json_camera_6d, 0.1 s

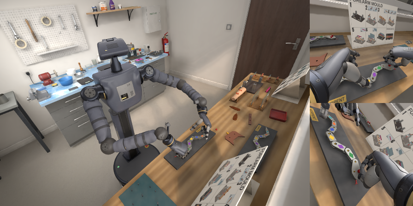R 165 321 911, 14 82 56, 96 2 -27, 0, tips 17 41 102, 20 51 105, 7 45 63, -10 44 56, -22 42 51. L 285 200 966, -49 87 5, -62 -39 68, 72, tips 15 12 123, 15 -105 124, 6 -43 74, -10 -40 66, -21 -39 59. Base. Camera 824, -9 -82 -56
{"right": {"position": [0.165, 0.321, 0.911], "rotation": [0.237, -0.574, 0.784, 0.961, 0.023, -0.274], "gripper": 0.000, "thumb": [0.017, 0.041, 0.102], "index": [0.020, 0.051, 0.105], "middle": [0.007, 0.045, 0.063], "ring": [-0.010, 0.044, 0.056], "little": [-0.022, 0.042, 0.051]}, "left": {"position": [0.285, 0.200, 0.966], "rotation": [-0.610, -0.301, -0.733, -0.624, -0.389, 0.678], "gripper": 0.072, "thumb": [0.015, 0.012, 0.123], "index": [0.015, -0.105, 0.124], "middle": [0.006, -0.043, 0.074], "ring": [-0.010, -0.040, 0.066], "little": [-0.021, -0.039, 0.059]}, "base": [0.000, 0.000, 0.000]}

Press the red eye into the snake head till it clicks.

{"right": {"position": [0.164, 0.322, 0.911], "rotation": [0.237, -0.573, 0.784, 0.961, 0.022, -0.274], "gripper": 0.001, "thumb": [0.019, 0.048, 0.096], "index": [0.022, 0.046, 0.099], "middle": [0.007, 0.045, 0.065], "ring": [-0.010, 0.042, 0.059], "little": [-0.021, 0.041, 0.052]}, "left": {"position": [0.290, 0.197, 0.969], "rotation": [-0.611, -0.292, -0.736, -0.630, -0.383, 0.675], "gripper": 0.057, "thumb": [0.015, 0.000, 0.125], "index": [0.015, -0.094, 0.126], "middle": [0.006, -0.044, 0.074], "ring": [-0.010, -0.040, 0.066], "little": [-0.021, -0.039, 0.059]}, "base": [0.000, 0.000, 0.000]}
